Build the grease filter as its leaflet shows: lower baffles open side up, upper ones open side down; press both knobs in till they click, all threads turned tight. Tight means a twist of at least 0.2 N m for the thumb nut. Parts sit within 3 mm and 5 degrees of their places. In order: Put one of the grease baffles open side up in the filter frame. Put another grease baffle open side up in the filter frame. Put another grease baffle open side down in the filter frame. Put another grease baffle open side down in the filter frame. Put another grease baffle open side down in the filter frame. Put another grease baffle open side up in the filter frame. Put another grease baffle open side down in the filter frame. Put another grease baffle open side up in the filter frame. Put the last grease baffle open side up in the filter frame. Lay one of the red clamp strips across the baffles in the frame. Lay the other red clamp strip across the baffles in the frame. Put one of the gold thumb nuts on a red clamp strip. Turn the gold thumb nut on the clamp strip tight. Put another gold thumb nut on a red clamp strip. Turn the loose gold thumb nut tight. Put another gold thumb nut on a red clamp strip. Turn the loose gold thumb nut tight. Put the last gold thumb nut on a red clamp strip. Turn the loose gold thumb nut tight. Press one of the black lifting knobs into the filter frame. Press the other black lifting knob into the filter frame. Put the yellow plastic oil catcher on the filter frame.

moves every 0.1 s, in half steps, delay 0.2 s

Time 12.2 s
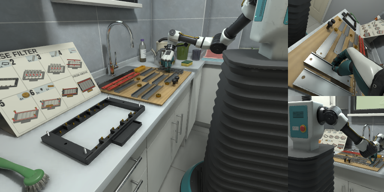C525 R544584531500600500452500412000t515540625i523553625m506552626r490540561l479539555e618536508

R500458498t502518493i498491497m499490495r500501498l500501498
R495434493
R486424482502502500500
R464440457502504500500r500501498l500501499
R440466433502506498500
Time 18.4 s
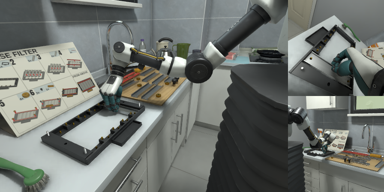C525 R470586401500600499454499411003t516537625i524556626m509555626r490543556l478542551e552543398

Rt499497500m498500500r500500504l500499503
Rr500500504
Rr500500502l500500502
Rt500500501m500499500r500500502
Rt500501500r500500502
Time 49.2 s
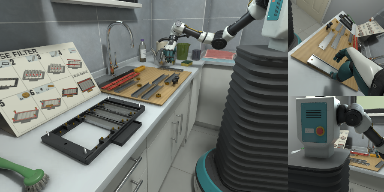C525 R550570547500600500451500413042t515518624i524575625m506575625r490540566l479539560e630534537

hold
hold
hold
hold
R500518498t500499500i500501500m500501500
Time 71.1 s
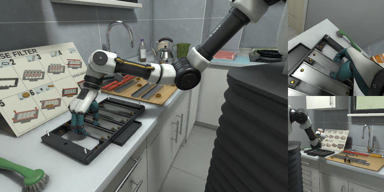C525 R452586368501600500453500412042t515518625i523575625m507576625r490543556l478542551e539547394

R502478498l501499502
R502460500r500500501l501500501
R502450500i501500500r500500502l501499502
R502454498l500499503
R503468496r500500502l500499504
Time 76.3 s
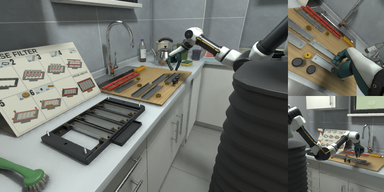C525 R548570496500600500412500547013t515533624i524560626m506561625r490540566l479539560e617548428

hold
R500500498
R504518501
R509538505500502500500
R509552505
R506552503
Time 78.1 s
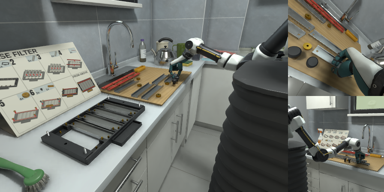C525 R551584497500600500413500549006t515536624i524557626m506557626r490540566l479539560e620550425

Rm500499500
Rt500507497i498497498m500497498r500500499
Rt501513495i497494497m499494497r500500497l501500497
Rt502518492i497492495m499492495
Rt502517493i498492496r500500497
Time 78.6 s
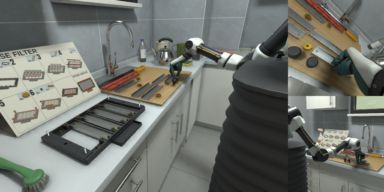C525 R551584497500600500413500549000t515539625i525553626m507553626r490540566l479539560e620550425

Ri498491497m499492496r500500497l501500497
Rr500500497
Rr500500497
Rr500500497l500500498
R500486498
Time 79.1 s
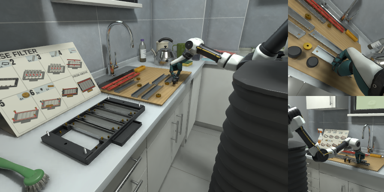C525 R551584497500600500413500549000t515540624i523552626m506553625r490540561l479539555e620550425

R500468498
R499444496500498502500r499501498l500501498
R497422492502494502500
R494426485502484502500
R491452477503472505500
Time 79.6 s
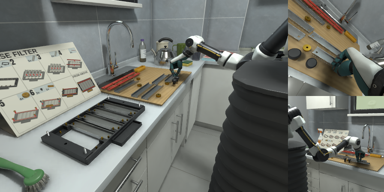C525 R551579497500600500412500548000t515540624i523553626m505553625r490540558l479539553e620549426

R488482468503464506500t502516494r500502499l500501499
R488494466503462508500
R486494466501460508500
R486496466501460508500
R486496466501460508500
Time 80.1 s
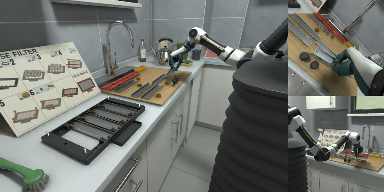C525 R548570492496600502404495528000t515540624i523553626m505553625r490542556l478541551e622548428

R488496466501460510500
R488496466499460510500
R486496466499460510500
R488496470499466508500
R491496477499474506500
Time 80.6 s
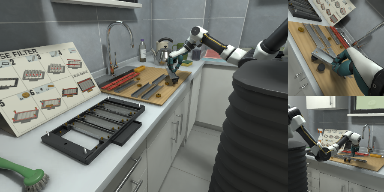C525 R545570485488599500401488495000t515540624i523553626m505553625r490542556l478541551e624546430

R494496485497484504500
R497496492498492502500
hold
hold
hold
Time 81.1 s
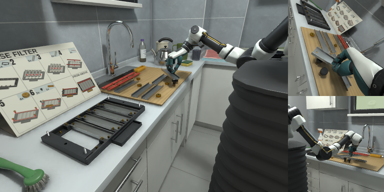C525 R543570480484599496404484476000t515540624i523553626m505553625r490542556l478541551e622545432

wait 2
B500502505
B501504515
Rt501516494i498491496l500501500 B501508527
B502511538
B502514548
B502516558
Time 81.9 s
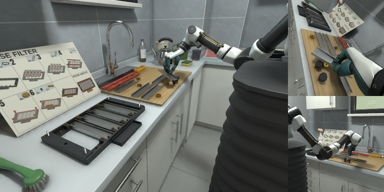C525 R536570477484599495405484473000t515540624i523552626m505553625r490542556l478541551e617545431

B502519565
B503521572
B503522577
B503523582
B502523582
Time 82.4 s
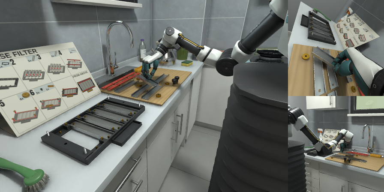C525 R504570453486599492413484453000t514540624i523552626m505553625r490542556l478542551e593545426

B502524582
B503523580
B503522577
B502521573
B502519566
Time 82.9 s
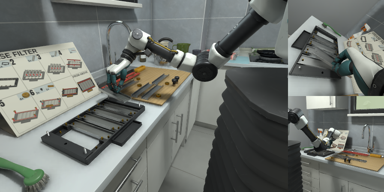C525 R468570409489599488431484430000t514540624i523552626m505553626r490542556l478542551e561545410

B502516557
B502514548
B502511539
B501508528
B501504516
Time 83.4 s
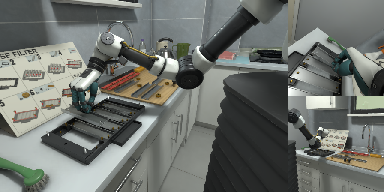C525 R450570369492599486448484416000t514540624i523552626m505553626r490542556l478542551e541545391

hold
hold
hold
hold
hold
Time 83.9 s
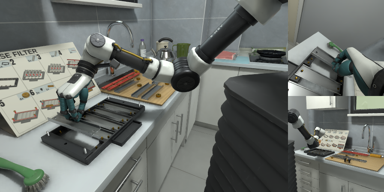C525 R447570360493599486453484413000t514540624i523552626m505553626r490542556l478542551e536545386

hold
hold
hold
R504520499498502502500
R506544499495502505500
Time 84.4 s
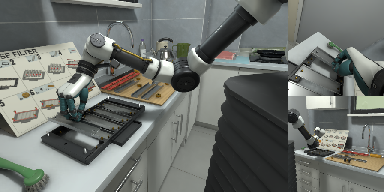C525 R447570360493599486453484413000t514540624i523552626m505553626r490542556l478542551e536545386

R506560499495502505500
R504556499
R502544498t501515494m500491495
R502530498500500502500
R502520498
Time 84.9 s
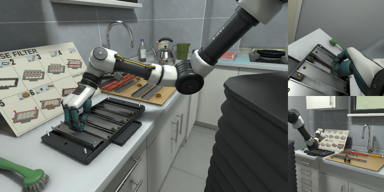C525 R448581360490598483453481414000t514540624i523552626m505553626r490542556l478542551e540547386

R502514498
R502508498
hold
hold
R502498498t501511496i499493497m500493496
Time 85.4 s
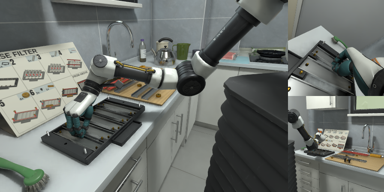C525 R448586359489598483453480414000t514540624i523552625m507553625r490542556l478542551e541548385

Rt500504499i500498499m500498499
Rt500499500i500501500m500501500
Rt500497500i500503500m500503500
Rt500495500i500505500m500505500
Rt500496500i500504500
Rt500496500i499503500
Rt500495501
R502494500
R502478500t500494501
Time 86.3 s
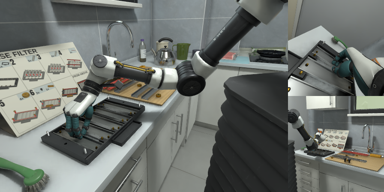C525 R448586359489598483453480414006t514538623i523558626m507558626r490542556l478542551e541548384

R502460500
R502450498t500495501
R502452498t500501500i501501500m500501500r500500503l500498503
R502468498r500499504l500499503
Rt501503500r500497504l501498506
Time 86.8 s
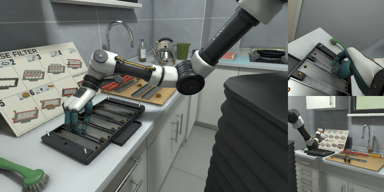C525 R448581360489598483453480414011t514532624i523558625m507558626r490542556l478542551e540548386

Rr500498505l501500504
Rr500499505l500500503
Rr500500504l500500502
Rt500498501i500503501m500500499
Rt500489502i500514503m499492493
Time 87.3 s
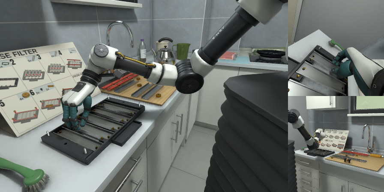C525 R448577360489598483453480414010t515535624i523559625m507559626r490540563l478540557e540547387

Rt500473502i499530502m498483475
R502496498t500461500i496538499m499485461r500500501l501499501
Rt500464497i492532496m500493460
Ri494518496m501500476
Ri495507497m501500491l500500501
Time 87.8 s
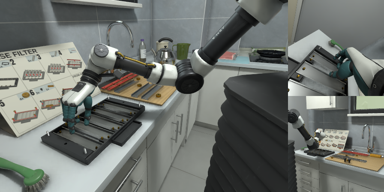C525 R448577360489598483453480414040t515510627i522588628m505543601r490540565l478540558e540547387

Ri498502499m501501496
hold
R502484498500502500500t500511501i500489501
R502460498500504500500t500516501i500488501
R500450502502512498500t500515501i500488500
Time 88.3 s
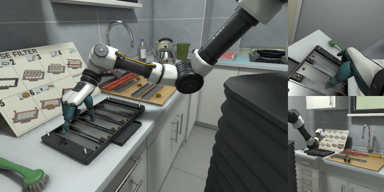C525 R448577360489598483453480414070t515488623i515603625m506543575r490540566l479539560e540547387

R495462509505524497500t500512500i500491499
R492482513506534497500t500513500i500489500
R492494515507540495500t500512500i500488500
R492496515507540495500t500505500i500495500m500500499l500500499
R492496515505540495500t500501500i500497500m500499500l501500500
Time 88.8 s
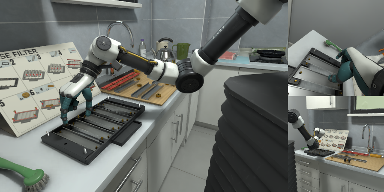C525 R447570361489599487441483421041t515509625i515585625m506544575r490540566l479539560e541547387

R492496513505540495500t500502500i500498500
R490498515505540495500
R490496513505540493500t500505499i500493499m500500499r500500499l500500499
R490496515505538493500t500501500i500499500m500501500r500501500l499500500
R490496515505540493500
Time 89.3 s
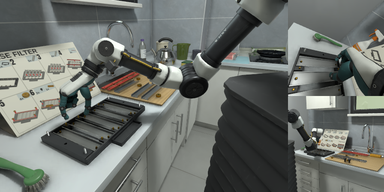C525 R444570366491599494418489445029t515516625i515577625m506543575r490540566l479539560e543550382

R492498517503540492500r500500501l500500501
R492496515503540492500
R490496515503538492500l501500500
R490494513503534494500
R495496509503526496500
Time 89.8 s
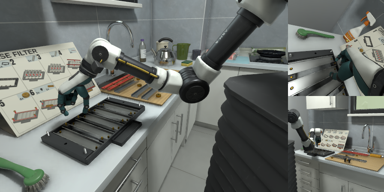C525 R442570370496600499404496474028t515517625i515576625m506544574r490540566l478539560e541551375

R499496506500516498500
R500496502500508498500
hold
hold
hold
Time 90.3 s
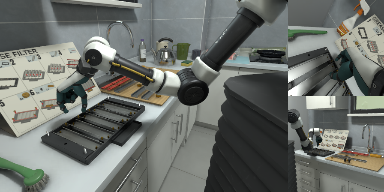C525 R440570372500600500400500493028t515517625i515576625m506544574r490540567l479539560e538551372

B500500497
B501501487
B501503473
B502505459
B502506447
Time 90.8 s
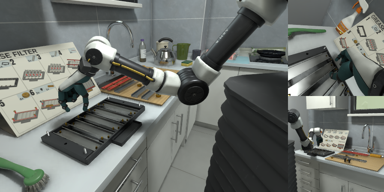C525 R441570376500600500400500496028t515517625i515576625m506544574r490540567l479539560e539550372

B503507436
B503508429
B503508425
B504508423
B504508425
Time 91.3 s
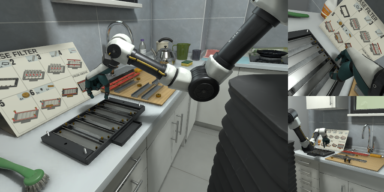C525 R457570402500600500401500517028t515517625i515576625m506544574r490540567l479539560e550551377

B503508429
B502507436
B502506446
B502504458
B502503471
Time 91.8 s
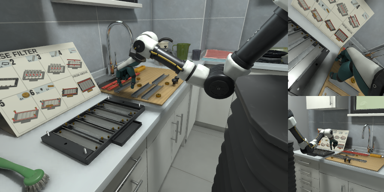C525 R482570429500600500409500541028t515517625i515576625m506544574r490540567l479539560e567550381

R500498498 B501501486
hold
hold
hold
R501518496
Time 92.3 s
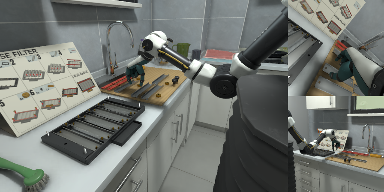C525 R490570436500600500412500548028t515517625i515576625m506544574r490540567l479539560e573551382

R501542496
R501558496
R501554496
R503544496
R503532496
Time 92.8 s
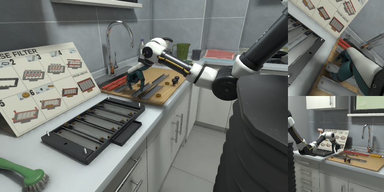C525 R490578435500600500412500548028t515517625i515576625m506544574r490540567l479539560e574552380

R500514498
R500504498
hold
hold
hold
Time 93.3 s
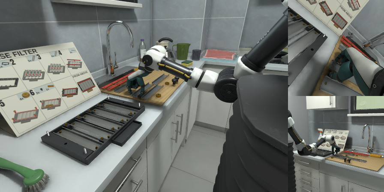C525 R490584435500600500412500548028t515517625i515576625m506544574r490540567l479539560e575553379

hold
R502496498
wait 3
Rt500505500i500495500
hold
Rt500505500i500495500
Rt500505500i500495500
Rt500503499i500497499r500500499
Rt500505499i500494499m500500497r500500497l500500498
hold
Rt501507499i501494499m500500497r500500497l500500497
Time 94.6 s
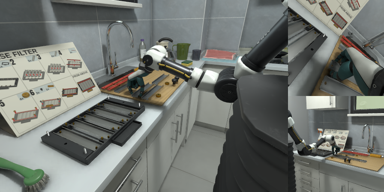C525 R491584435500600500412500548021t515521625i515572625m506544574r490540566l479539560e575553379

Rm500500497r500500497
Rm500500497r500500497l501500498
R500496498m500500497l501501498
R500492498
R499470496t500506499i500494499m500500498r500501498l500501498
